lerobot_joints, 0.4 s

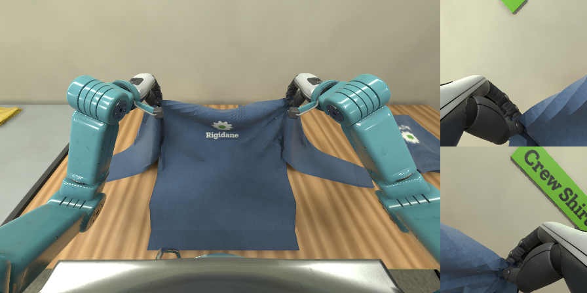R joints 44 38 -26 128 17 -86 41, 548 -228 284, 46 -1 -89, 89 -1 46, 0, tips 15 42 122, 20 57 125, 4 57 125. L joints 40 22 -20 127 8 -91 28, 551 201 282, 45 0 -89, -89 0 -45, 0, tips 12 -44 122, 20 -55 125, 4 -56 125. Torso joints 320. Base. Head 0 52. Camera 139 0 568, 62 0 -79, 0 -100 0
{"right_j1.pos": 43.9, "right_j2.pos": 38.0, "right_j3.pos": -26.3, "right_j4.pos": 128.3, "right_j5.pos": 16.6, "right_j6.pos": -86.2, "right_j7.pos": 41.2, "right_grip.pos": 0, "right_thumb_x.pos": 15.2, "right_thumb_y.pos": 42.2, "right_thumb_z.pos": 122.3, "right_index_x.pos": 20.3, "right_index_y.pos": 56.8, "right_index_z.pos": 125.0, "right_middle_x.pos": 4.2, "right_middle_y.pos": 57.0, "right_middle_z.pos": 124.6, "left_j1.pos": 40.1, "left_j2.pos": 22.3, "left_j3.pos": -19.8, "left_j4.pos": 127.3, "left_j5.pos": 7.6, "left_j6.pos": -90.9, "left_j7.pos": 28.5, "left_grip.pos": 0, "left_thumb_x.pos": 12.0, "left_thumb_y.pos": -44.3, "left_thumb_z.pos": 122.3, "left_index_x.pos": 19.7, "left_index_y.pos": -55.3, "left_index_z.pos": 125.1, "left_middle_x.pos": 4.2, "left_middle_y.pos": -56.3, "left_middle_z.pos": 125.3, "t1.pos": 319.7, "forward.pos": 0.0, "left.pos": 0.0, "turn_left.pos": 0.0, "pan.pos": -0.1, "tilt.pos": 52.0}

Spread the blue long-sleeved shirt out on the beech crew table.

{"right_j1.pos": 43.5, "right_j2.pos": 38.9, "right_j3.pos": -25.1, "right_j4.pos": 132.6, "right_j5.pos": 16.1, "right_j6.pos": -87.9, "right_j7.pos": 42.1, "right_grip.pos": 0, "right_thumb_x.pos": 19.0, "right_thumb_y.pos": 67.0, "right_thumb_z.pos": 109.9, "right_index_x.pos": 19.7, "right_index_y.pos": 36.7, "right_index_z.pos": 115.7, "right_middle_x.pos": 4.2, "right_middle_y.pos": 47.0, "right_middle_z.pos": 119.6, "left_j1.pos": 40.0, "left_j2.pos": 22.6, "left_j3.pos": -19.2, "left_j4.pos": 131.6, "left_j5.pos": 7.3, "left_j6.pos": -93.1, "left_j7.pos": 28.8, "left_grip.pos": 0, "left_thumb_x.pos": 19.0, "left_thumb_y.pos": -70.2, "left_thumb_z.pos": 109.2, "left_index_x.pos": 19.8, "left_index_y.pos": -35.4, "left_index_z.pos": 115.8, "left_middle_x.pos": 4.8, "left_middle_y.pos": -45.3, "left_middle_z.pos": 119.9, "t1.pos": 319.8, "forward.pos": 0.0, "left.pos": 0.0, "turn_left.pos": 0.0, "pan.pos": -0.2, "tilt.pos": 52.0}
